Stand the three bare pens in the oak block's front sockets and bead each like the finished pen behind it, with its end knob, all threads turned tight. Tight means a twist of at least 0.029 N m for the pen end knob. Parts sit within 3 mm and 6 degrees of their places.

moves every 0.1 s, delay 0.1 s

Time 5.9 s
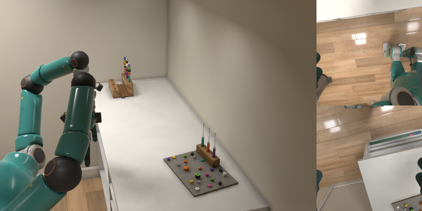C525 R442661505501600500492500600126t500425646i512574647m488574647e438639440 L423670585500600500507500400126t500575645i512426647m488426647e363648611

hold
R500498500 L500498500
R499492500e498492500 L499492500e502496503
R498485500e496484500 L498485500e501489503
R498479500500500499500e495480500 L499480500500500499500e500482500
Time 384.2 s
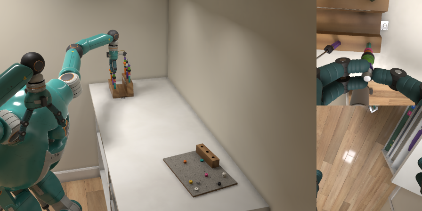C525 R401649517500600500571500571126t500425646i512574647m488574647e355628472 L429700791497600500514500401003t500512629i512492630m488491630e383649734

L500501500500553500500
L499501500500533500500
Le498504501
hold
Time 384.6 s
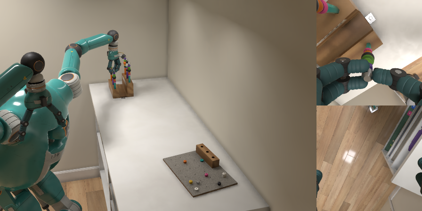C525 R401649517500600500571500571126t500425646i512574647m488574647e355628472 L429700791497600502454500411003t500512629i512492630m488491630e382649734

hold
L500501500500500500500
Lt500498499m500502499
Lt500499500m500501500
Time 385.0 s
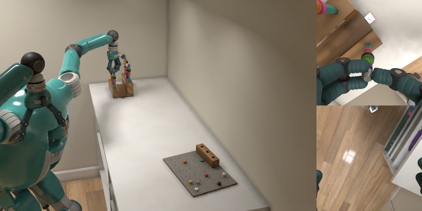C525 R401649517500600500571500571126t500425646i512574647m488574647e355628472 L429700791497600502453500412003t500512629i512492630m488491630e381650734

Lt500501500i500499500m500499500
Lt500502500i500498500m500498500
Lt500504500i500496500m500497500
Lt500504500i500495500m500496500
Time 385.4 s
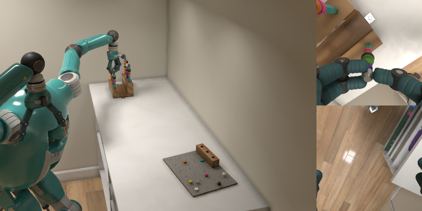C525 R401649517500600500571500571126t500425646i512574647m488574647e355628472 L429700791497600502453500412006t500513629i512491630m488490630e381650734

Lm500496500
Lt500501500i500497500
Li500497500m500498500
hold
L500500500500496499500t500503501i500495501m500496501
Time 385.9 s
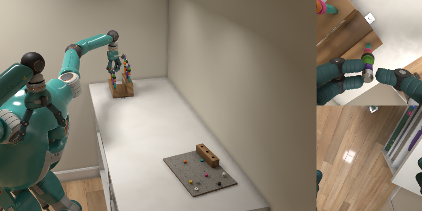C525 R401649517500600500571500571126t500425646i512574647m488574647e355628472 L429700791497600502453500412014t500516629i512486630m488485630e381650734

L500499499499475498500t500504501
L500499498499454498500m500496500
L501499499499444499500t500502500e501499500
L502499500500442500500
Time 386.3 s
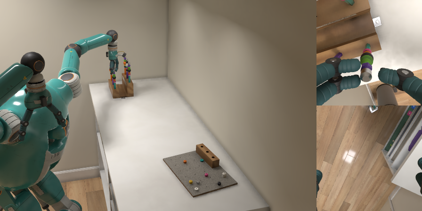C525 R401649517500600500571500571126t500425646i512574647m488574647e355628472 L429700790500600500498500400021t500520630i512482631m488482631e381649734

L503500501500441500500
L502500501500442500500e503498500
L501500501500442500500
L501500501500442500500
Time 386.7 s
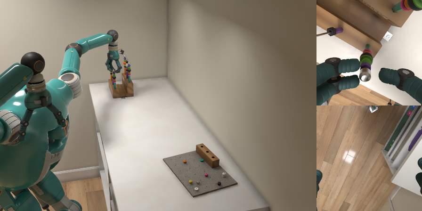C525 R401649517500600500571500571126t500425646i512574647m488574647e355628472 L430700790500600500576500435022t500520629i512481631m488481630e382648734

L501500502500442500500e503497500
L500500502500442501500
L500500502499441500500
L500500502500441500500e502497500
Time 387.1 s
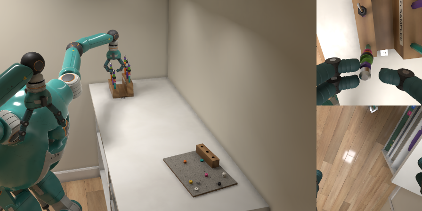C525 R401649517500600500571500571126t500425646i512574647m488574647e355628472 L430700791500600500599500517022t500520629i512481631m488481630e383646733

L499500502500442500500
L499500502500442500500
L498500501500442501500e502496499
L498500500500442500500
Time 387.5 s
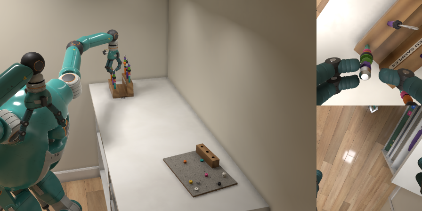C525 R401649517500600500571500571126t500425646i512574647m488574647e355628472 L430700792500600500549500587022t500520629i512481631m488481630e384644733

L499499500500441500500
L498499500499441500500e501495499
L499500500499442500500
L498500500500442500500t500499500
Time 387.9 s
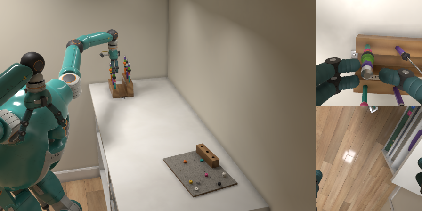C525 R401649517500600500571500571126t500425646i512574647m488574647e355628472 L429700792500600500465500593022t500520629i512481631m488481630e384642732

L499500499500441500500i500501500m500502500e499494498
L499500498500445500500t500495500i500504500m500504500
L499500499500466500500t500495500i500505500m500505500
Li500505500m500505500
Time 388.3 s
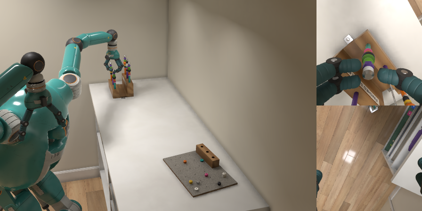C525 R401649517500600500571500571126t500425646i512574647m488574647e355628472 L428700792500600500408500539017t500517629i512483631m488483630e384639731

L500500500500498500500t500497500i500505500m500505500
Lt500497500i500505500m500505500
Lt500497500i500505500m500505500
Lt500496500i500505500m500505500
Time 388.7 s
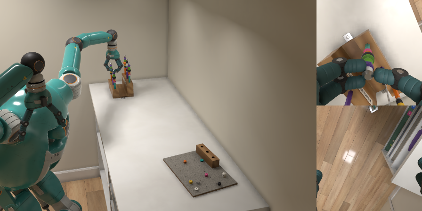C525 R401649517500600500571500571126t500425646i512574647m488574647e355628472 L428700792500600500406500534007t500514630i512489631m488489630e384639731

Lt500501499i500500499m500505500
Lt500502499m500505500
Lt500498498i500503498m500500499
Lt500495498i500505499m500500499
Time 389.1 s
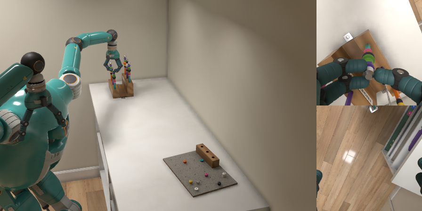C525 R401649517500600500571500571126t500425646i512574647m488574647e355628472 L428700792500600500406500534006t500514629i512490631m488494631e384639731

Li500504499
L500500500500504500500m500501499
L501500500500525500500i500504498m500502498
L501500501500546500500e500508503
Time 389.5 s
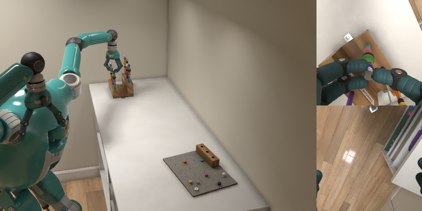C525 R401649517500600500571500571126t500425646i512574647m488574647e355628472 L428700792500600500409500541003t500512629i512491631m488492630e384639731

L501500502500556500500t500496498m500502499
L501500502500559500500i500505498
L501500500500558500500t500495498m500503499e500507502
L502500500500558500500
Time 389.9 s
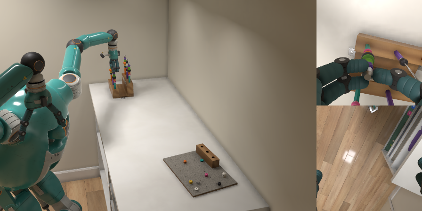C525 R401649517500600500571500571126t500425646i512574647m488574647e355628472 L429700792500600500469500595003t500512629i512491631m488493630e384642732

L502500500500559500500i500505497
L502500499500559500500e498505501
L502500499500558499500
L501500499500559499500
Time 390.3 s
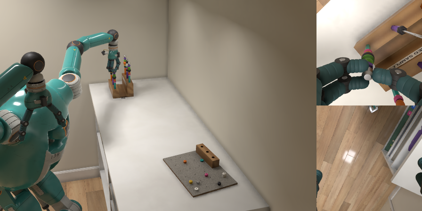C525 R401649517500600500571500571126t500425646i512574647m488574647e355628472 L430700792500600500554500584002t500512629i512491631m488493630e384644733

L500501498501558500500e497505502
L501501498501558500500
L501500498500558500500
L500500498500558500500e498505501
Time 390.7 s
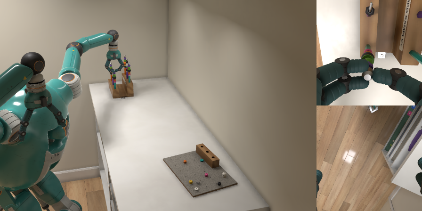C525 R401649517500600500571500571126t500425646i512574647m488574647e355628472 L430700791500600500599500512002t500512629i512491630m488493630e383646733

L499500498500558499500
L499500498500558500500
L498501499500558500500
L498501499500559500500e497506501
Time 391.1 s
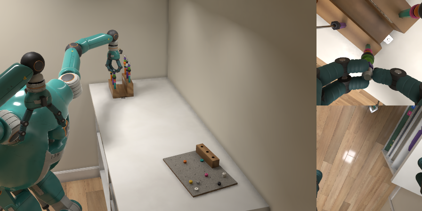C525 R401649517500600500571500571126t500425646i512574647m488574647e355628472 L430700790500600500573500431002t500512629i512491630m488493630e382647733

L498500499500558500500
L498500500500558500500
L498501500500559500500e498504501
L498501500500554500500
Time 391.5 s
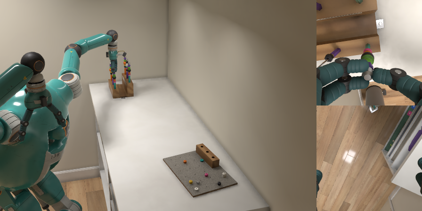C525 R401649517500600500571500571126t500425646i512574647m488574647e355628472 L429700790500600500493500400002t500512629i512491630m488493630e381649734

L499500500500534499500
L499500501500512500500
hold
hold
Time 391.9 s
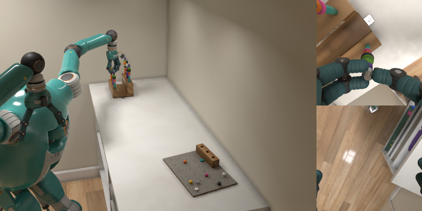C525 R401649517500600500571500571126t500425646i512574647m488574647e355628472 L429700790500600500454500411002t500512629i512491630m488493630e380650734

Lt500497499i500504498m500502499
Lt500499500i500502500m500501500
Lt500501500i500499500m500499500
Lt500502500i500498500m500498500
Lt500503500i500497500m500496500
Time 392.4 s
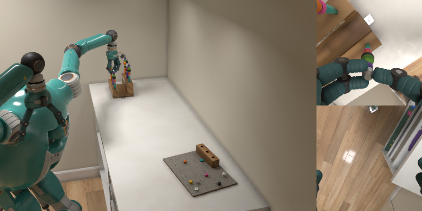C525 R401649517500600500571500571126t500425646i512574647m488574647e355628472 L429700790500600500454500411004t500513630i512490631m488492630e380650734

Lt500504500i500496500m500495500
Lt500504500i500495500m500493500
Lt500502500
Lm500497500
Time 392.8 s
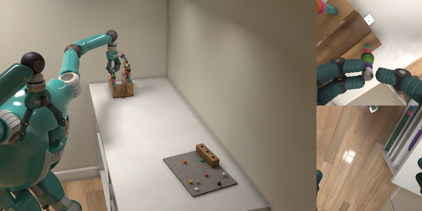C525 R401649517500600500571500571126t500425646i512574647m488574647e355628472 L429700790500600500454500411014t500517630i512486631m488486630e380650734

hold
L501500500500496500500t500503500i500497500m500496500
L501500499500476500500i500497500
L502500499500454500500i500497500e500500500
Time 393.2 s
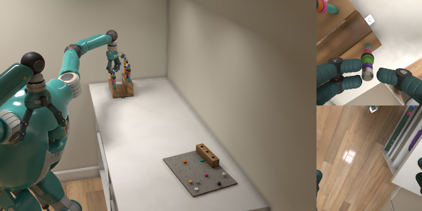C525 R401649517500600500571500571126t500425646i512574647m488574647e355628472 L429700790500600500460500408018t500518630i512483631m488483630e380650734

L502500500500444500500
L502500500500442500500
L502500501500442500500e503497500
L502500501499442500500
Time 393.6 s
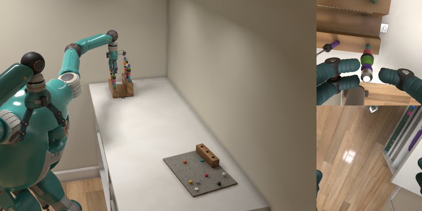C525 R401649517500600500571500571126t500425646i512574647m488574647e355628472 L429700790500600500541500409022t500520630i512481631m488481630e381648734

L502500501499442500500
L501500502500441501500e503497499
L500500502500441501500
L500500502500442500500
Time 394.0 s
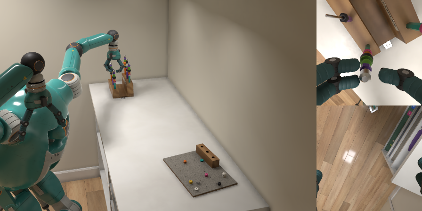C525 R401649517500600500571500571126t500425646i512574647m488574647e355628472 L430700791500600500597500474022t500520630i512481631m488481630e383647734

L500500502500442500500e501497499
L500500502500442500500
L500500502500442501500
L499500502500442501500e502497499
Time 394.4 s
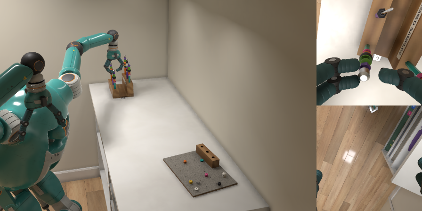C525 R401649517500600500571500571126t500425646i512574647m488574647e355628472 L430700792500600500582500557022t500520630i512481631m488481630e384645733

L498500501500441500500
L498499500500441500500
L498499500500442500500e500496499
L498500500500442500500
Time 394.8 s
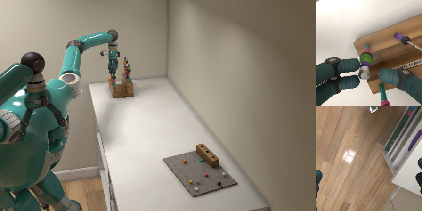C525 R401649517500600500571500571126t500425646i512574647m488574647e355628472 L429700792500600500508500600022t500520630i512481631m488481630e384643733

L498500500500441500500
L498500499500442500500t500498500i500501500e500494499
L499500498499442500500t500499500m500502500
L499500499499446500500t500495500i500504500m500504500
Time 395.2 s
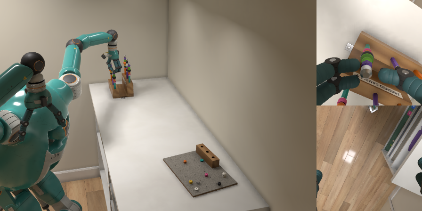C525 R401649517500600500571500571126t500425646i512574647m488574647e355628472 L429700792500600500428500570021t500519630i512481631m488481630e384641732

L500500500500466500500t500495500i500505500m500505500
L500500500500488500500i500505500m500505500
Lt500497500i500505500m500505500
Lt500497500i500505500m500505500
